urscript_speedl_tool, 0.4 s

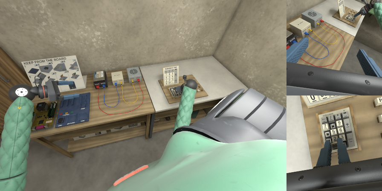R 299 757 677, -13 85 52, 97 0 24, 15. L -398 502 463, 74 42 53, 58 1 -82, 110. Base. Camera 839, 0 77 64, 100 0 0

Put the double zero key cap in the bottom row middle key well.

speedl(in_tool([-0.009, 0.001, 0.016, 0.00, 0.00, 0.00]), a=5) # right
rq_move(232) # right
speedl(in_tool([0.001, 0.000, 0.002, 0.00, 0.00, 0.00]), a=5) # left
rq_move(0) # left
set_base([0.000, 0.000, 0.000])
